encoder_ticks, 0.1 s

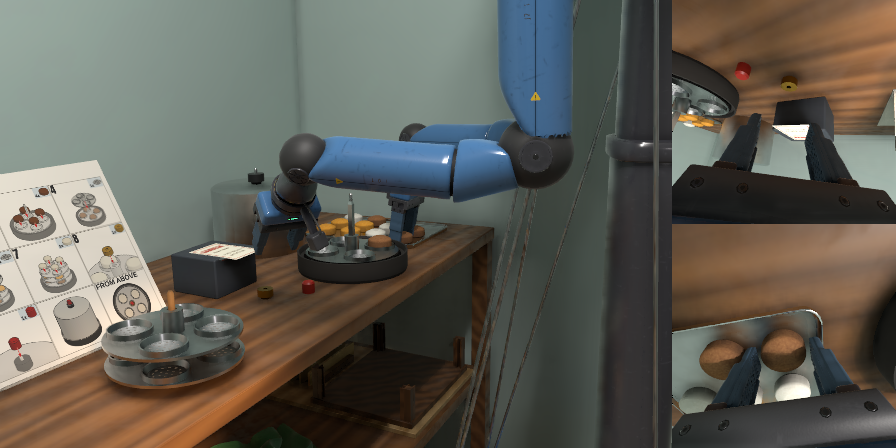R joints 32 -13 102 3 -79 -17, 346 -368 24, 17 -5 -99, 26 97 0, 57. L joints 1 -10 105 36 -68 -57, 474 102 118, 45 -54 -71, 76 65 0, 52. Torso joints 786. Base. Camera 55 1144 398, 28 -94 -22, -96 -28 -4
2410,1897,3209,2080,1147,1852,57,2062,1934,3243,2460,1277,1403,52,786,0,0,2048

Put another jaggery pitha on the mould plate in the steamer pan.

2409,1897,3209,2079,1147,1852,40,2062,1934,3244,2460,1277,1403,52,786,0,0,2048
